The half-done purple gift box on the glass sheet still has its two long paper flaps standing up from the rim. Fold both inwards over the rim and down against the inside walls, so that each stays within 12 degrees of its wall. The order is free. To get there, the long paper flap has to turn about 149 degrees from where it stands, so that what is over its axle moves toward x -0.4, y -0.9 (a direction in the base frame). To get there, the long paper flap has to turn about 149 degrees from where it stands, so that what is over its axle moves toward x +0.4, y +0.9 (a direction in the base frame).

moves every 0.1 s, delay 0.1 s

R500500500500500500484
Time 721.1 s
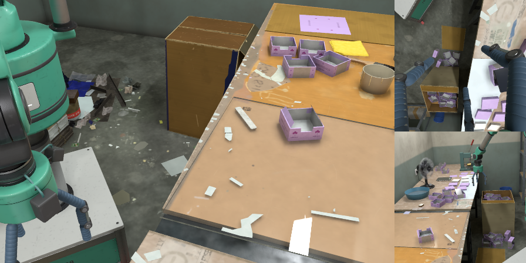C537 R430646345500600500590500544128e389482426

R506500505
R515500514
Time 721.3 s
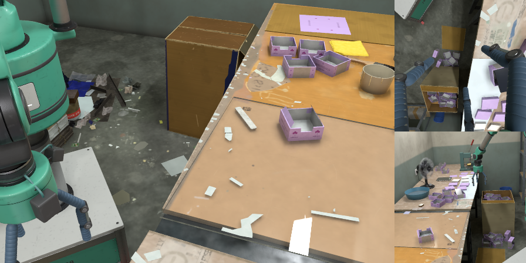C537 R431646346500600500590500543128e389482426

R526501524500499500500
R535502531
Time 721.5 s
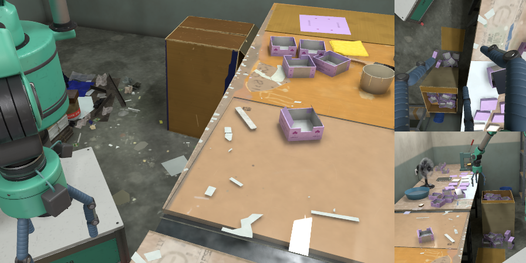C537 R436646350500600500590500544111e392481428

R540503535500499500500
R541503537500498500500
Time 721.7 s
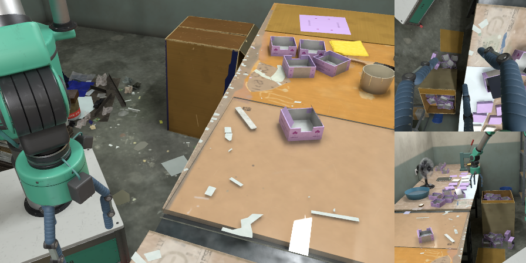C537 R445647358499600500590501544112e396481432

R541503537
R541503536
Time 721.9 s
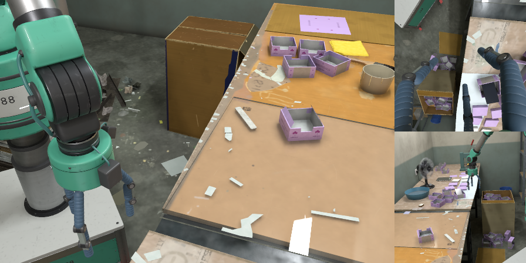C537 R456648368499600499589501546112e401480436

R541502536501499499500
R541502536
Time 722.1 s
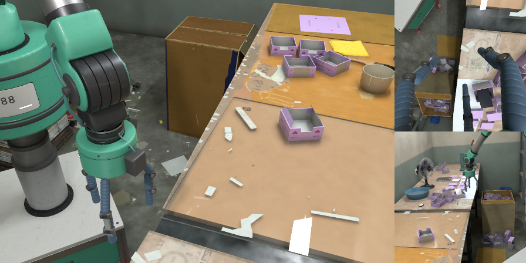C537 R462648374499600499589501546112e406481440

R541503536501499499500
R541503537
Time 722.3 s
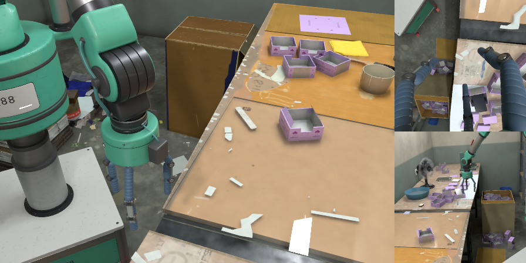C537 R471649382499600500588501547112e411481444

R540503536500498499500
R540503536
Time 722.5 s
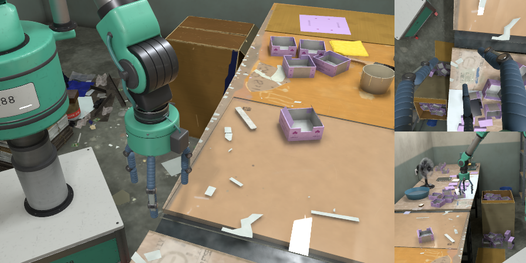C537 R480649390499600499588501548112e415482448

R540504536
R541504536501499499500
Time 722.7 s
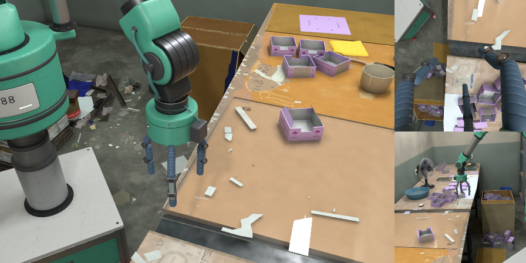C537 R491651399499600499587501548112e420483452

R541503537
R541503536501499499500
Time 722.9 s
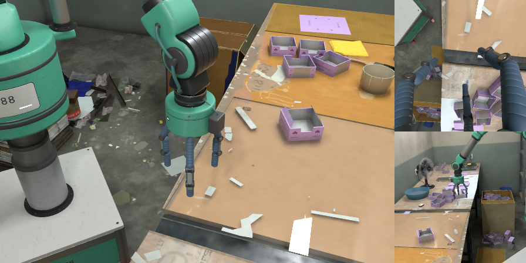C537 R500651407500600499587501549112e425485455

R540504536501498500500
R540504536
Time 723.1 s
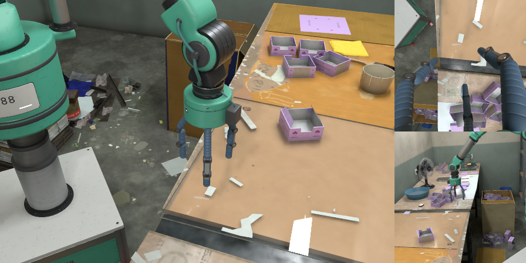C537 R507652413499600500587501550112e430487459

R541503536500499499500
R540504536
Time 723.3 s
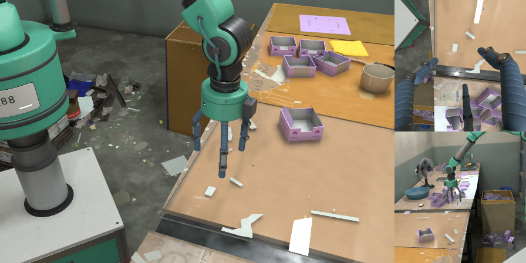C537 R515653421499600499586501551112e435489463

R540505536501499499500
R541504536501498499500
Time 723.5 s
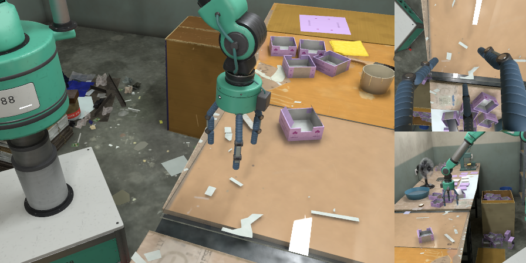C537 R524654429499600500586501551112e440492467

R541504536
R540504536
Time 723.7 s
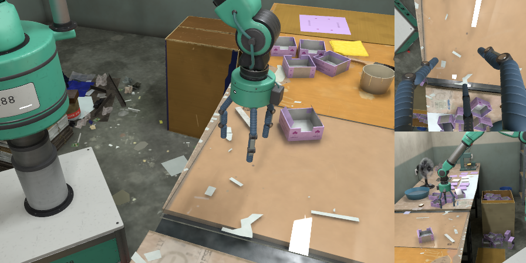C537 R535655439499600500585501552112e445495471

R540505536500499499500
R541505536
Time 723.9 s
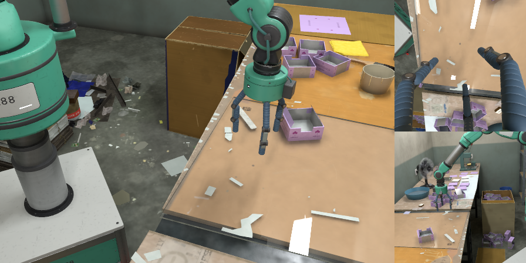C537 R542656445499600499585501553112e450499475

R541505537501499499500
R540506536501498499500
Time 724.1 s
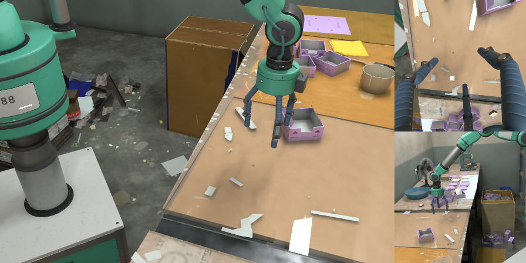C537 R551657453499600500585501553112e455504479

R540506535
R541507536500499499500
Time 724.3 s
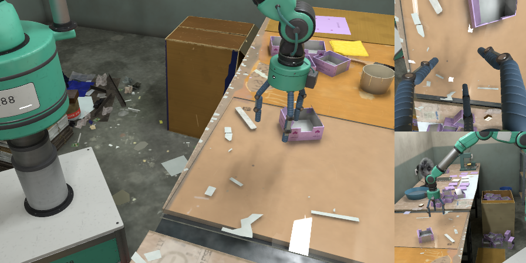C537 R559658461499600500584501554112e459509483

R540508536
R540508536501499499500
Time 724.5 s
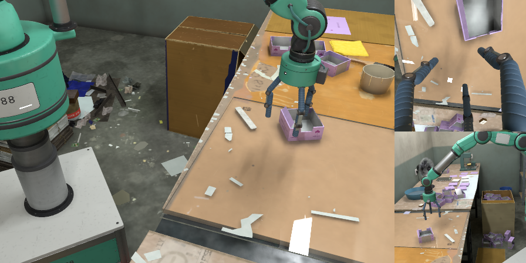C537 R568660468499600499584501555112e464515488

R536508532501498499500
R531509527
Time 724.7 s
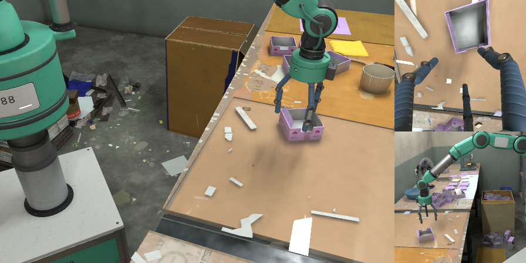C537 R578663477499600500583501556112e469522491

R523507521500499499500
R516505513
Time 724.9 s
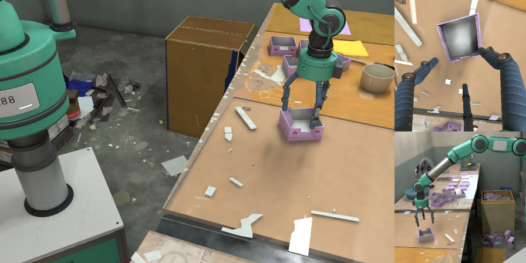C537 R582664481499600500583501556112e472527494

R509503507
R504501504
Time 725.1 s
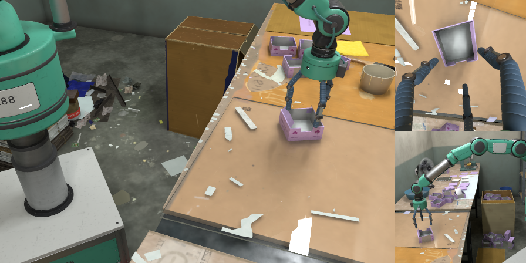C537 R584665482499600500582501557112e473529495

R502500502
hold
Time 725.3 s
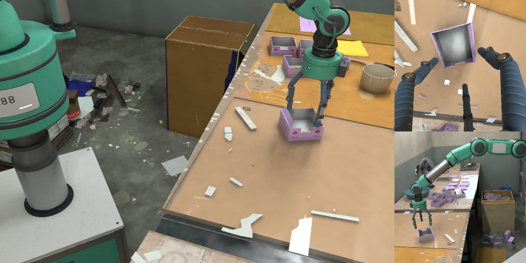C537 R584665483500600500582500557112e473530495

hold
hold
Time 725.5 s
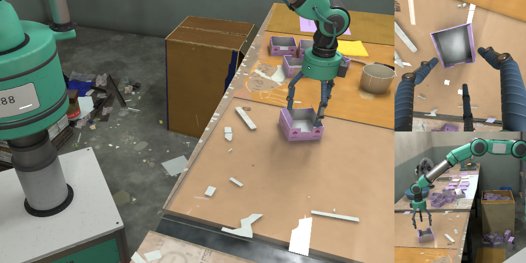C537 R584665483500600500582500557112e473530495

R499501500
R497510501500499500500
R495517503
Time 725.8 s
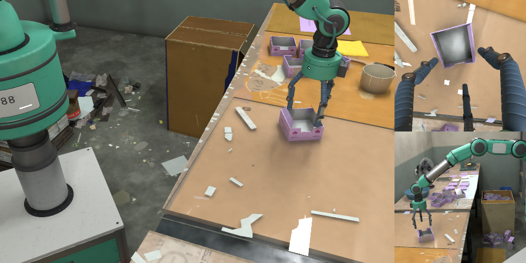C537 R584665483500600500582500557112e473530495

R496517502
R499510501
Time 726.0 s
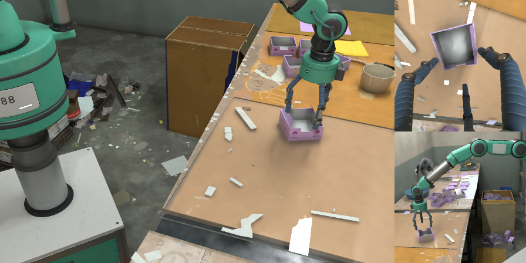C537 R583670484500600500582500557112e473532495

R500505500
hold
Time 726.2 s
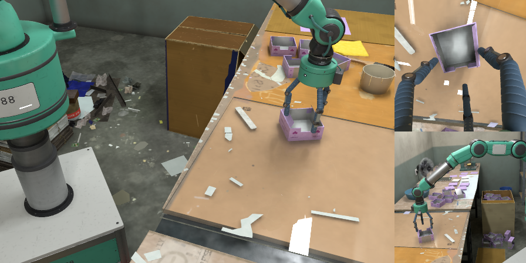C537 R583672484500600500582500557112e474533495

hold
R500499499500500500460
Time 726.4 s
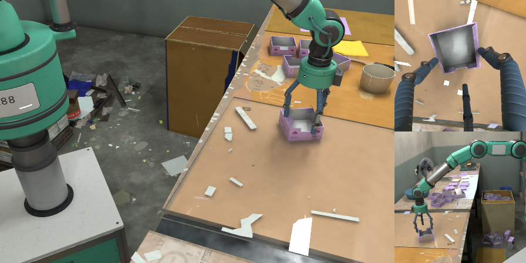C537 R583672484500600500582500557112e474533495

R500499500500500500460
R500499500500500500460
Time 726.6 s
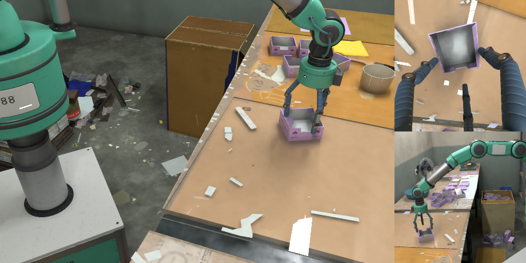C537 R583672484500600500582500557112e474533495

hold
hold
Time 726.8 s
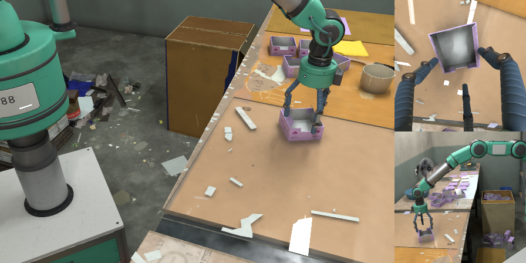C537 R583672484500600500582500557099e474533495

R500500500500500500490
R500499500500500500494
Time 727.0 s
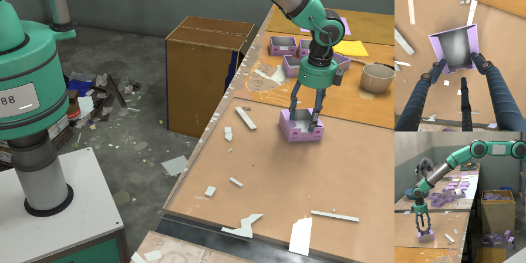C537 R583672484500600500582500557072e474533495

hold
hold
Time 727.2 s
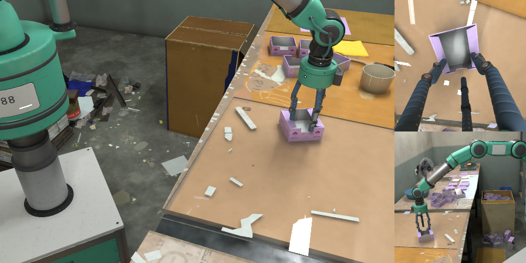C537 R583672484500600500582500557089e474533495

hold
hold
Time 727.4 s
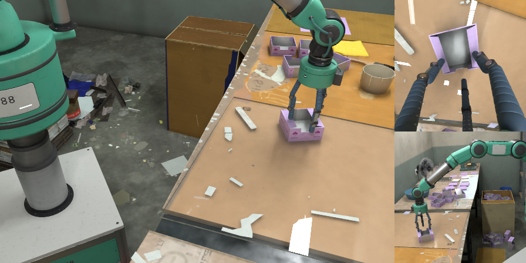C537 R583672484500600500582500557067e474533495

hold
R500501500
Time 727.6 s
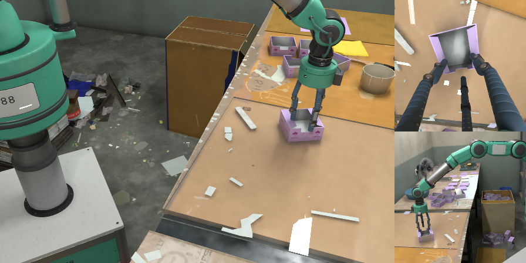C537 R583672484500600500582500557068e474533495

R500504500
R500508500
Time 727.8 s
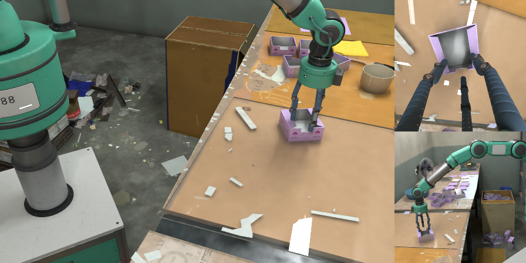C537 R583672484500600500582500557068e474533495

R499511500
R499512500
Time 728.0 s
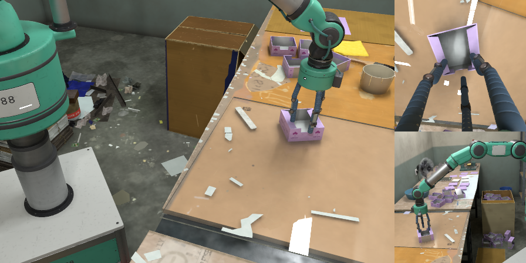C537 R583675484500600500582500557068e474535495

R499511500
R500508500500500500517
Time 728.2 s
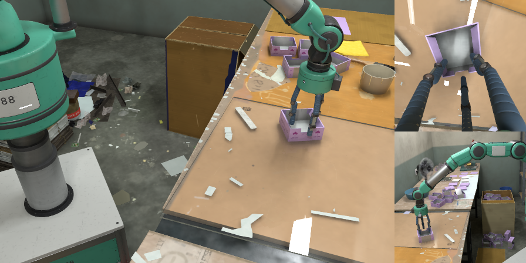C537 R583677484500600500582500557068e475536495

R500505500
R500503500
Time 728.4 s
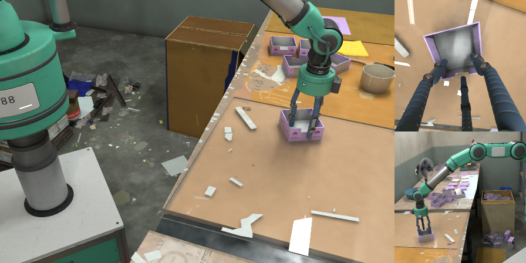C537 R583679484500600500582500557068e475538495

R499502500
hold
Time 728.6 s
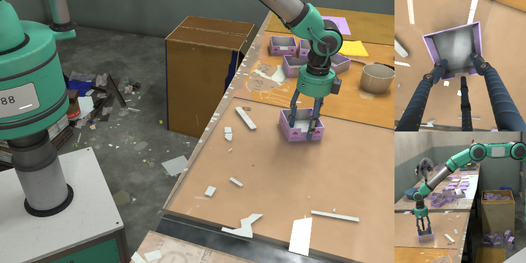C537 R583679484500600500582500557075e475538495

hold
hold
